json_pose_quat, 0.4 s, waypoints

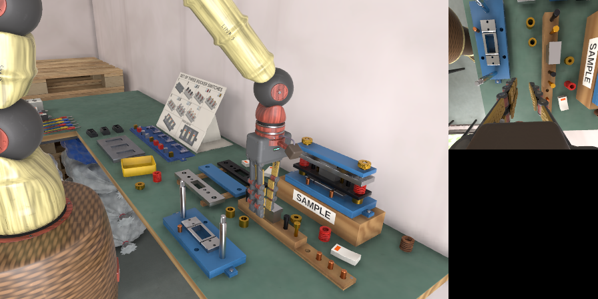R 549 -60 143, -1 0 -100, 96 29 -1, 28. Base. Camera 248 -696 570, 28 88 -38, 96 -29 2
{"arm": {"position": [0.549, -0.060, 0.143], "rotation": [0.004, -0.597, -0.803, 0.002], "gripper": 0.028}, "base": [0.000, 0.000, 0.000]}

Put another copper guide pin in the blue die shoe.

{"arm": {"position": [0.663, -0.130, 0.093], "rotation": [-0.001, -0.597, -0.802, 0.002]}}
